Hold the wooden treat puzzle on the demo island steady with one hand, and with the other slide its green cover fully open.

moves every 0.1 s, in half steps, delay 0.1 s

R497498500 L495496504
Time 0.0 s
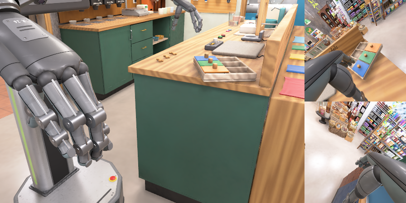C525 R471546325500600500587500451114t518487647i525624648m505625649r485625645l467623622e375528361 L545550587500600500413500550114t518513647i525376648m505376649r485375645l467377622e483445656

Rt508504502i500504499m500501500
Rt544531501i502518492m500511498r500505499l500501500
Rt568567484i504534480m500527495r498514495l497505497
Rt559596460i506539471m500541486r496535482l492512492
Rt511601444i505528477m501542476r495538476l488519484
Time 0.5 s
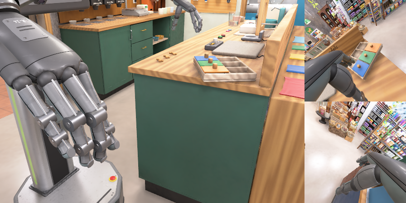C525 R471546325500600500587500450096t577533641i528649636m505645646r484636642l465625621e375528361 L545550587500600500413500550114t518513647i525376648m505376649r485375645l467377622e483445656

Rt478572457m501522485r497523485l489519481
Ri501506494m500512489r498511489l494511488
Rt486513492i500504496m500507493r499506493l498505494
Rt495504497i500503496r499505494
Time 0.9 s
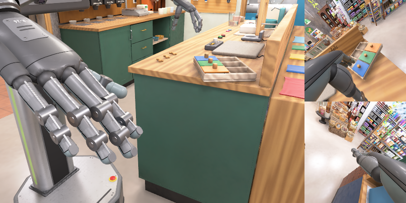C525 R471546325500600500587500450034t569621590i532669618m505678626r480668620l453646602e375528361 L546550587500600500413500550114t518513647i525376648m505376649r485375645l467377622e483445656

R507500509502496499500t498501500i500503496 L501494504500500497500t500497501i500504501m500504500r500504500l500503501
R524504524503490498500t499500500i500502497 L511494507501498494500t500493501i500507501m500507500r500507500l500505503
R548508546506480495500 L523494513501496492500t500490501i500509500m500510500r500510500l500507504
R571512569509470493500 L536494517503496488500t500489500i500509500m500510500r500510500
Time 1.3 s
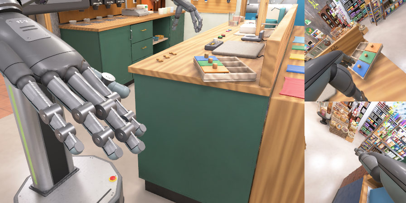C525 R473546327500600501588500453034t566624588i531669618m505683621r479672616l453646602e378530362 L547550588501600500413501549108t518507648i525382650m505381649r485380645l466381624e482448658

R586512585511464491500i501503496 L546496520503496485500t500490500i500510500m500511500r500511500l501506503
R592512593513460490500 L549500520503494485500t500490500i500510500m500511500r500511500l500506502
R592510596511460489500 L550504519503494485500t500490500i500511500m500511500r500511500l500507503
R590508597511462489500 L551508516503494488500t500489500i500510500m500511500r500510500l500509502
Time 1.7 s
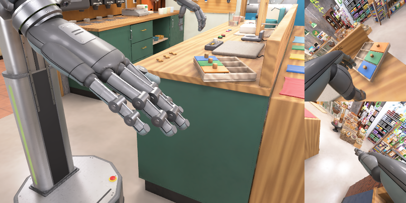C525 R485548339503600507595499470034t566623588i532668619m505683621r479672616l453646602e387533366 L554550590508600502412506547085t518496648i525394649m505393649r485393645l467389628e479458661

R587508600511464489500 L550514509504494489500t500490500i500511500m500511500r500510500l500510501
R588504601510464490500 L548522503504494492500t500491500i500505500m500505500r500505500l500510500
R585504604510464490500 L545530493t500498500i500505500m500505500r500505500l500504500
R584500605510464490500 L541534484t500498500i500503500r500504500l500504500
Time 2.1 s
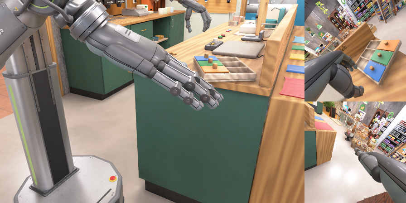C525 R501550356507599515599495491034t566623588i532669618m505683621r479672616l453646602e401537374 L564552593514599505411510544059t518483648i525406649m505406649r485405645l467401630e477477663

R582500606509466488500 L535536473500500500500t500501500i500501500m500501500l500503500
R580498607509466488500 L527534464501502502500t500490498i500505499m500502499l500503500
R576498608507468489500 L523532457501504504500t500499500i500501500m500501500
R574496609507468489500 L517532454501506504500t500497500i500502500
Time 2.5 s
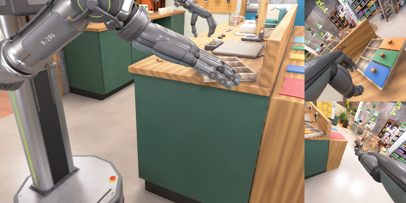C525 R516550375508597521599489512034t566623588i532669618m505683621r479672616l453646602e415538383 L570559589514599505411510543054t518480648i525409649m505408649r485408645l467406630e478499658

R572494613507468489500 L515530451499506506500t500502500i500498500
R569492616507468489500 L511528449499508506500t500501500i500499500
R568490617507470489500 L508524445498510507500t500501500
R565490617507470489500 L507522444498510507500
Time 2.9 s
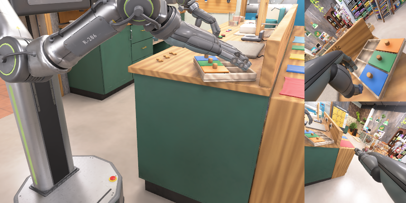C525 R529550394509596526594483530034t566623588i532669618m505683621r479672616l453646602e428538394 L574564581510599505412507547052t518479648i525409649m505409649r485409645l467406630e482515650

R562488619505470491500 L504520444498510507500
R559488619504470489500 L503518442499510506500
R556488621504472489500 L500516442498510504500
R554486622504472489500 L500514442496512505500
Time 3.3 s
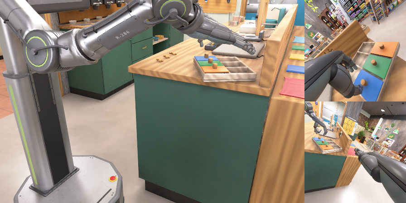C525 R541548417509594532585476547034t566623588i532669618m505683621r479672616l453646602e442534408 L575569571506600503415503552052t518479648i525409649m505409649r485409645l467406630e486528638

R551486625505472491500 L499514440496512505500
R548484627504472489500 L499512440496512505500
R543486628504472489500 L498510441498512504500
R541486628504474489500 L497506444498512504500
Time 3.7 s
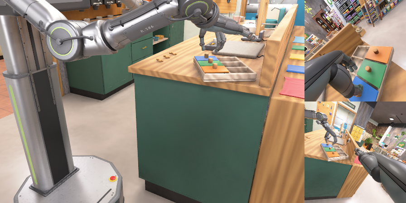C525 R550546438508593535575471560034t566623588i532669618m505683621r479672616l453646602e452529419 L575572561503600501419502558052t518479648i525409649m505409649r485409645l467406630e490535629

R539484629504474489500 L495504451498512504500
R535486630504474489500 L495502461498510504500
R532484632504474489500 L495500474
R527486633503474490500
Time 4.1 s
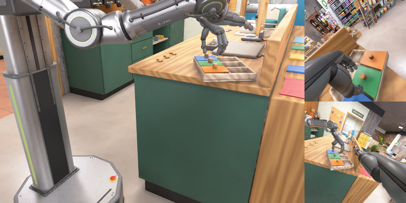C525 R557545457508592538564466569034t566623588i532669618m505683621r479672616l453646602e458524428 L575573554501600500422500563052t518479648i525409649m505409649r485409645l467406630e491538624

R523484631503476490500
R518486625503476490500
R512488607504480492500
R508490585502484493500
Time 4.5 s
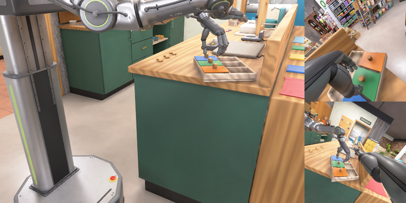C525 R562543480506591541551462577034t566623588i532669618m505683621r479672616l453646602e465514439 L575573552500600500423500564052t518479648i525409649m505409649r485409645l467406630e492539622

R502494554502490496500
R499494528
hold
hold
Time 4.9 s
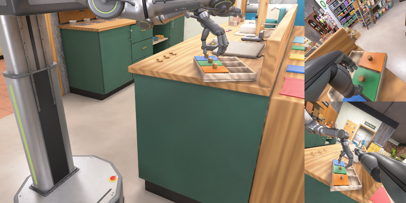C525 R563542491505591542544460580034t566623588i532669618m505683621r479672616l453646602e469507445 L575573552500600500423500564052t518479648i525409649m505409649r485409645l467406630e492539622

hold
L497498500
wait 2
R492496499
R487494500 L494496499
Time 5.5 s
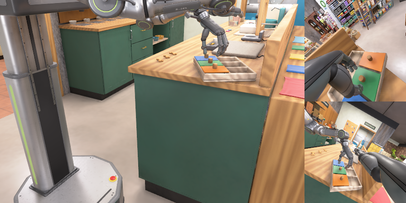C525 R564542492506590542544460580034t566623588i532669618m505683621r479672616l453646602e469507445 L575573552500600500423500564052t518479648i525409649m505409649r485409645l467406630e492539622

hold
hold
R492496499
hold
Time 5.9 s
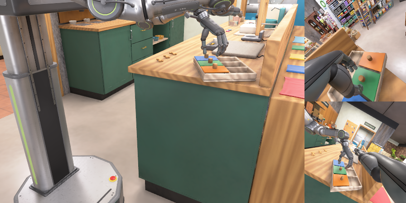C525 R563541492506590542544460580034t566623588i532669618m505683621r479672616l453646602e468509445 L575573552500600500423500564052t518479648i525409649m505409649r485409645l467406630e492539622

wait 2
R494498499
R494502499 L497494500
R494506499e506498501 Le508506497
R494512499e504504499
R494516499e504512499 Le513512500
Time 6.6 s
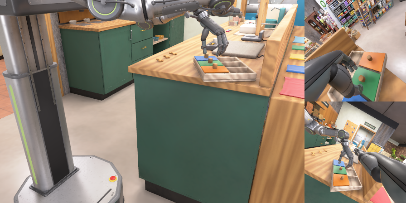C525 R563543491506590542544460580034t566623588i532669618m505683621r479672616l453646602e468510445 L575573552500600500423500564052t518479648i525409649m505409649r485409645l467406630e492539623

R494520499e506514501 Le513512500
R493526501e506518501 Le514514502
R493530501e506522501 Le515516503
R493534501e506526501 Le518516504
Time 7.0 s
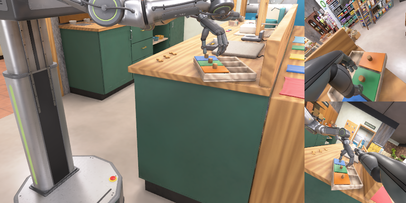C525 R563547491506590542544460580034t566623588i532669618m505683621r479672616l453646602e468515445 L575573552500600500423500564052t518479648i525409649m505409649r485409645l467406630e494541624

R494538499e506530501 Le519518505
R494542499e506534501 Le521520504
R494546499e506536501 Le522520506
R494548499e504538499 Le522520506
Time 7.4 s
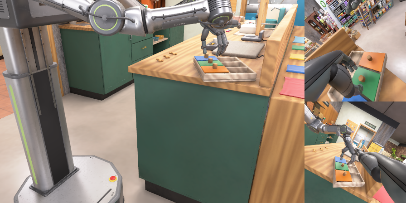C525 R563554492506590542544460580034t566623588i532669618m505683621r479672616l453646602e468522445 L575573552500600500423500564052t518479648i525409649m505409649r485409645l467406630e497544626

R494550499e504540499 L496496498e522520506
R494552499e506542501 Le524520504
R494554499e506542501 Le524520504
R494554499e506542501 Le524520504
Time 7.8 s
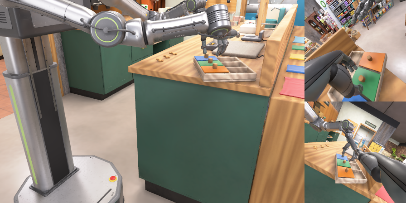C525 R563562492506590542544460580034t566623588i532669618m505683621r479672616l453646602e468529445 L575573552500600500423500564052t518479648i525409649m505409649r485409645l467406630e500546627

R494554499e506544501 Le521520504
R494556499e504544499 L497496500e522520503
R494556499e504544499 Le522520503
R494556499e506544501 Le522520503
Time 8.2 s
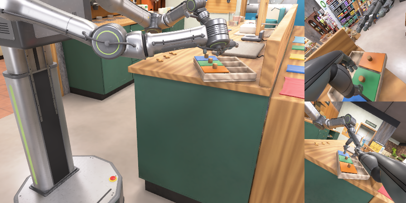C525 R563572492506590542544460580034t566623588i532669618m505683621r479672616l453646602e468538445 L575573552500600500423500564052t518479648i525409649m505409649r485409645l467406630e503549629

R494554499e506546501 Le521520501
R494552499e504546499 Le521520501
R494550499e504546499 Le520522500
R494546499i500503496e504546499 Le520522500
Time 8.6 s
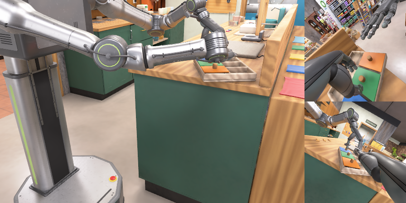C525 R563583491506590542544460580034t566623588i532669618m505683621r479672616l453646602e468550445 L575573552500600500423500564052t518479648i525409649m505409649r485409645l467406630e507552630

R494544499e504544499 L497498500e519522498
R494542499e504540499 Le518522497
R494538499e506534501 Le515520496
R494534499e506528501 Le514518495
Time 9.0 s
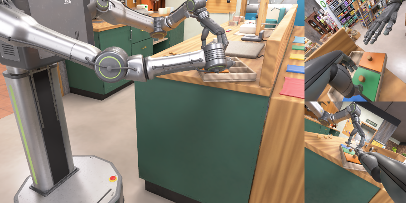C525 R563590491506590542544460580034t566623588i532669618m505683621r479672616l453646602e468557445 L575573552500600500423500564052t518479648i525409649m505409649r485409645l467406630e509554631

R494530499e506522501 Le511516494
R496526501e504518502 Le511516494
R496522501e504512502
R496518501e504508502 L497500500
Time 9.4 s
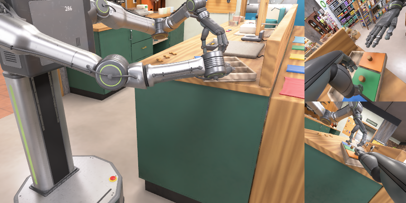C525 R563595491506590542544460580034t566623588i532669618m505683621r479672616l453646602e468563445 L575573552500600500423500564052t518479648i525409649m505409649r485409645l467406630e511556631

R494512499e503504500
hold
R494502499
hold
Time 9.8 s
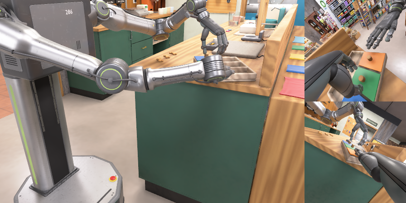C525 R563598492506590542544460580034t566623588i532669618m505683621r479672616l453646602e468566445 L575573552500600500423500564052t518479648i525409649m505409649r485409645l467406630e512557631

hold
hold
R494508499 L495506496t500497500i500503500m500503500r500503500l500503500
R494520499 L495514494t500495500i500505500m500505500r500505500l500505500
R494530499 L494532492i500505500m500505500r500505500l500505500
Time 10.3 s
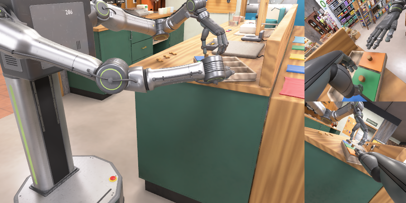C525 R563599491506590542544460580034t566623588i532669618m505683621r479672616l453646602e468566445 L575573552500600500423500564051t518479648i525410649m505410649r485409645l467407630e512557631

R494534499 L494542492500502500500t500496500i500505500m500505500r500505500l500505500
R494532499 L495544494t500497500i500505500m500505500r500505500l500505500
R494528499 L495532496t500497500i500505500m500505500r500505500l500505500
R494518499i500501498m500499501 L496518498t500496500i500505500m500505500r500505500l500505500
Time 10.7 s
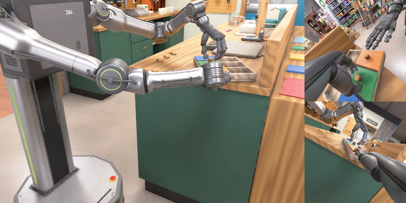C525 R563604491505590542544460580035t566623588i532669618m505683620r479672616l453646602e468566445 L574580550500600500423500564039t518474648i525417649m505417649r485416645l467414630e510563630

Ri500501498 L497508500t500496500i500505500m500505500r500505500l500505500
R494508499i500496504m499496505 Lt500496500i500505500m500505500r500505500l500505500
Ri500500498 Lt500496500i500505500m500505500r500505500l501505500
Ri500500498m499495506 Lt499496500i500505500m500505500r500505500l501506500
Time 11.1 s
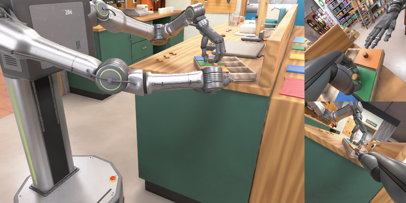C525 R563606491507590544544458579037t566623588i532670616m506685618r479672616l453646602e468566445 L574582550500600500423500564028t518469648i525423649m505423649r485422645l467420630e510565630

Ri500501497m499495506 Lt499495500i500505500m500505500r500505500l500505500
Ri500500497m499494507 Lt500495500i500505500m500505500r500505500l500505500
Lt500495500i500506500m500505500r500505500l500505500
Ri500498499m499493508 Lt500499500i500506500m500505500r500505500l500505500
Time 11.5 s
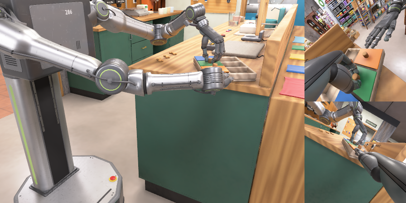C525 R563606491507589544544457579037t566623588i532671614m506686618r479672616l453646602e468566445 L574582550500600500423500564017t518464648i525429650m505430649r485430645l467427630e510565630

Ri501500498m499492509 Lt501493498i500504498m500502499r500506500l500505500
Ri500498503m499491510 Lt502479494i499510496m500504498
Ri500499503 Lt503467487i499516493m500507496
Rm498490511 L504498499t504464485i499518492m500509495
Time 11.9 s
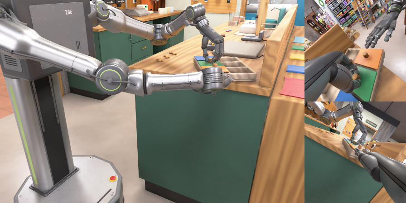C525 R563606491507589544544457579036t566623588i532670614m506685618r479672616l453646602e468566445 L574582550500600500423500564013t518462648i525431649m505431649r485436645l467433630e509565630

Ri500499502m498489511 L519498498t504468487m501510495l500501500
Rm499489512 L544498499t502476492i499515495m501509497r500501500l500502500
Ri500499502m499489512 L572496498
L594498498t503473490i498517494m500510496
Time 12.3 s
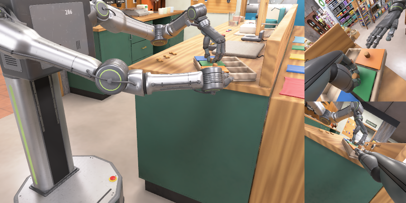C525 R563606491507589544544457579035t566623588i532669616m505684619r479672616l453646602e468566445 L579582551500600500423500564012t518461648i526431649m505431649r485437645l467435630e512566626

Ri500500501m499489512 L607498498t503469488i498519493m501511495
Ri500501499m499489512 L600498499t504465485i499520491
Ri500502499 L583498499i499520492
Rm501492507 L559498498
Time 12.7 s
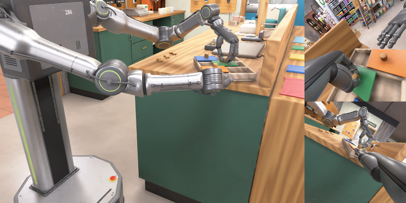C525 R563606491507589545544457579034t566623588i532670616m504680624r479672616l453646602e468567444 L596582551499600500423499564011t518461648i526432649m505431649r485437645l467435630e519567614

Rm501492507 L539498498m500511494
Rm501493506 L523498497
Rm501494506
hold
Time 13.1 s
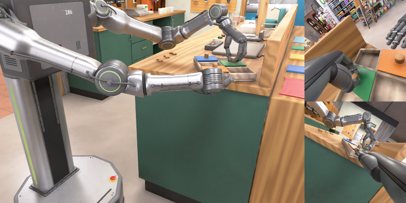C525 R563606491508589545544457579034t566623588i532671615m504680624r479672616l453646602e467567444 L602582551499600500423500564011t517461648i525432649m504431649r485437645l467435630e522566611

Rm502494506
Rm502495505 L502498499
Rm503495505
Rm503496505 Lt503473490i499514494m501508496
Rm503496504 L502496499t501491498i500505499m500503499
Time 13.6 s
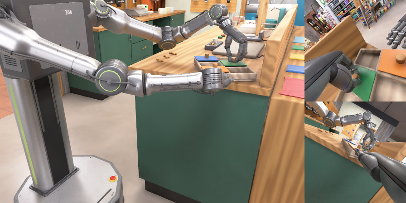C525 R563606491507589545544457579034t566623588i532671615m504680623r479672616l453646602e468567445 L603582551500600500423500564011t517461648i525432649m504432649r485437645l467435630e522566610

R492500503m503496504 L502492499t500501500i500499500m500499500
R491492502m503497503 L500482500r500499500l500499500
R488480494 L498466501t500499499i500499500m500499500r500498500l500498500
R480462477494500502500 L493436501t500498499i500499500m500498500
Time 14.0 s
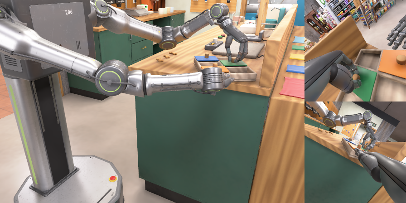C525 R563606491507590544545458579035t566623588i532671615m505681623r479672616l453646602e467567445 L603582550500600500423500564016t518465648i525431650m504431649r485437645l467435630e522566610

R470446455496504501500 L487406500t500500499i500497500m500496500r500496500l500496500
R461448427497510500500m499503497 L470392498t500504500i500492500m500493500r500491500l500492500
R454458404500514500500m498504496 L458392497t500507500i500490500m500491500r500487500l500487500
R451470394500518500500 L456414499t500508500i500489499m501490500r500485500l498484500
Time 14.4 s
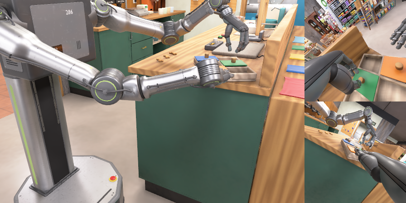C525 R559599483508591542547460578034t566623588i532671615m507680624r479672616l453646602e464574442 L601567551500600500423500564023t518466648i525425650m504425649r485430645l467428630e525559611

R450476390501518502500m499502498 L466440501t500509500i500490500m501489500r500486500l500485500
R453480397501518502500 L478468502t500510500i500489500m501489500r500488500l501486500
R458482406501516502500 Lt500511500i500489500m500489500r500488500l502489500
R467486427498512501500 L494494499t500507500r500491500l501492500
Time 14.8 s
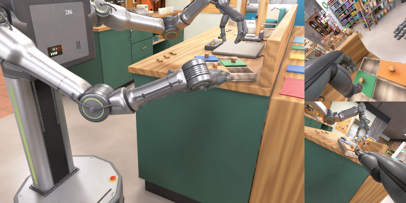C525 R551594463513590541557459572036t566623588i532671615m505683621r479672616l453646602e455586431 L596558551500600500423500564052t517479648i525410649m505410649r485410645l467407630e525552614

R476488450498508501500 Lm500496500
R486492473
hold
hold
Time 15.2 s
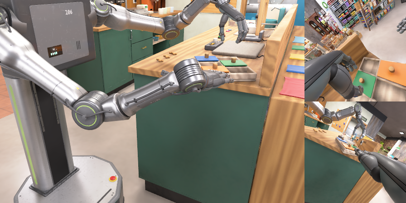C525 R548593456514591540559460570036t566623588i532671615m505683621r479672616l453646602e452588427 L596557551500600500423500564059t517483648i525406649m505406649r485405645l468403630e525552614

R496498498
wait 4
R500500500
hold
hold
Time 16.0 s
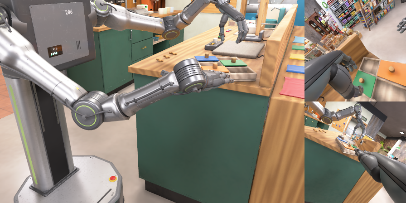C525 R548593456514591540559460570036t566623588i532671615m505683621r479672616l453646602e452588427 L596558550500600500423500564059t517483648i525406649m505406649r485405645l468403630e525552613

hold
hold
hold
hold
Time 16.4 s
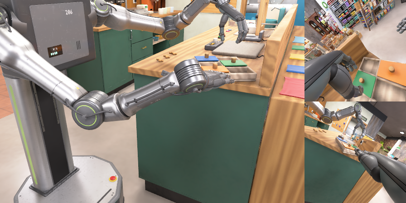C525 R549593456514591540559460570036t566623588i532671615m505683621r479672616l453646602e453588427 L596558550500600500423500564059t517483648i525406649m505406649r485405645l468403630e525552614

hold
hold
hold
hold
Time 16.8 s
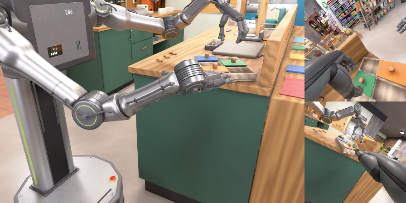C525 R549593456514591540559460570036t566623588i532671615m505683621r479672616l453646602e453588427 L596558551500600500423500564059t517483648i525406649m505406649r485405645l468403630e525552614

done
